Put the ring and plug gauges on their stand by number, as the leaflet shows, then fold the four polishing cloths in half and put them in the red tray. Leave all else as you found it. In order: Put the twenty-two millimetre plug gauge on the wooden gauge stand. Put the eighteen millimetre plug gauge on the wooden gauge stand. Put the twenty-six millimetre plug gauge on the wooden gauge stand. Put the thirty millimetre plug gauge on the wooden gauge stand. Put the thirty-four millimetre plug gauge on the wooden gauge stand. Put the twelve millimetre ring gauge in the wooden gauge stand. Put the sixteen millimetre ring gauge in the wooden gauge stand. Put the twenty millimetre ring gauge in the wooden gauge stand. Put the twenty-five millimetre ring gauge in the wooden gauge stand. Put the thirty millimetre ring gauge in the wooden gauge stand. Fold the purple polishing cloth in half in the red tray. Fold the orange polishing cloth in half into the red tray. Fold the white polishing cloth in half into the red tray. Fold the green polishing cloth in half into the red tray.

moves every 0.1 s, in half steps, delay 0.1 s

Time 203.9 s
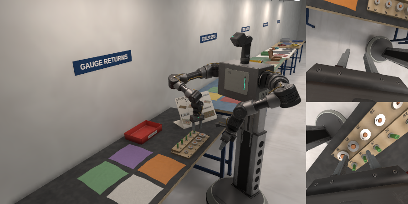C520 R574711659500600500407500463050e535618697 L596692557474594521563500578043e661596516

R451466446e501466484
R456472452500498500500
R465476461498498501497
R477484476
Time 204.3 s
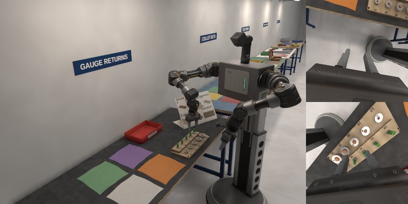C520 R564705648500600501408501462047e535610694 L596692557474594522563500578043e661595516

R486488485
R492494493
hold
R500500500
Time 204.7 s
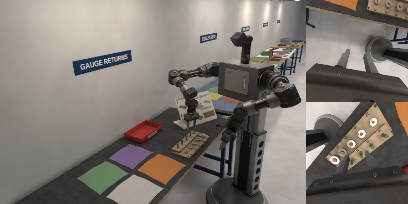C520 R562703645500600500408500462047e535608693 L596692557474594521563500578043e661595516

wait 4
B500500504
B500500516
B500500534
R503500496 L504500496 B500500550
